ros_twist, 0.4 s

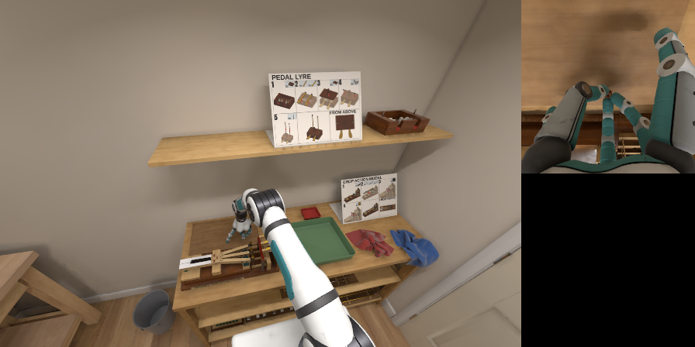R 690 135 899, 0 0 -100, -83 -56 0, 8, tips 0 -12 146, 94 -31 142, 7 10 146, -7 10 147, -93 -31 143. Base. Camera 30 170 1838, 79 -17 -59, -21 -98 0

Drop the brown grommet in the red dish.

twist: {linear: {x: 0.019, y: -0.080, z: 0.133}, angular: {x: 0.00, y: -0.08, z: -0.03}}
gripper: {position: 0.000}
thumb: {thumb_x: 0.000, thumb_y: 0.000, thumb_z: 0.000}
index: {index_x: 0.000, index_y: 0.000, index_z: 0.000}
middle: {middle_x: 0.000, middle_y: 0.000, middle_z: 0.000}
ring: {ring_x: 0.000, ring_y: 0.000, ring_z: 0.000}
little: {little_x: 0.000, little_y: 0.000, little_z: 0.000}
cmd_vel: {linear: {x: 0.000, y: 0.000}, angular: {z: 0.000}}
